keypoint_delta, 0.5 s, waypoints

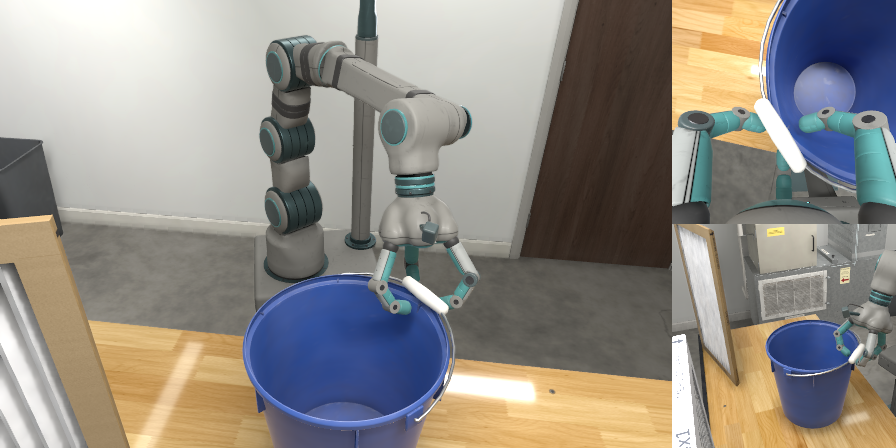R 135 559 631, 8 92 -39, -88 25 41, 46, tips 0 -33 161, 28 16 161, -28 16 161. Camera 810, 0 54 84, 100 0 0

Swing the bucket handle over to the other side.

R503536502494502502502498498t500501500i501500500m501500500
